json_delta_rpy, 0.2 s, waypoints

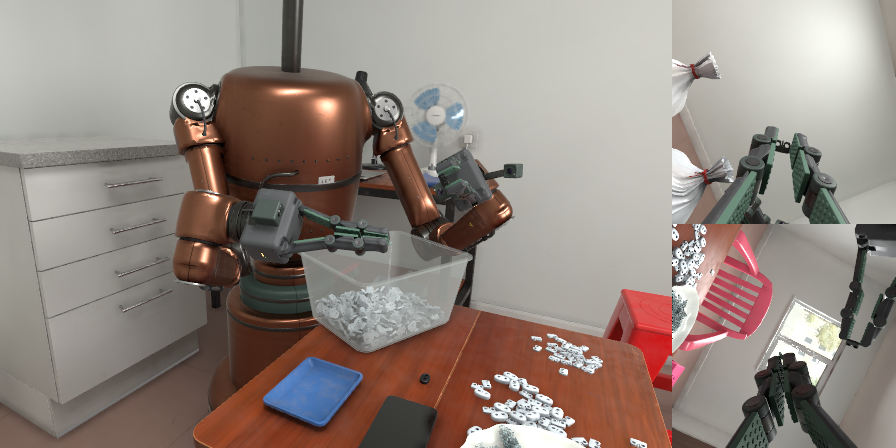R 720 -5 857, 54 84 -3, -56 39 73, 2. L 711 112 939, 75 -64 16, -46 -32 83, 17. Camera 1235 -217 1022, -93 28 -25, 28 96 2

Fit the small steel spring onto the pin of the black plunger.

{"right": {"position": {"x": 8.5, "y": 28.8, "z": 40.0}, "rotation": {"roll": 19.0, "pitch": 3.0, "yaw": 4.5}}, "left": {"position": {"x": -0.2, "y": 0.0, "z": 0.5}, "rotation": {"roll": 0.2, "pitch": 0.0, "yaw": -0.2}, "grip": 0.07}}
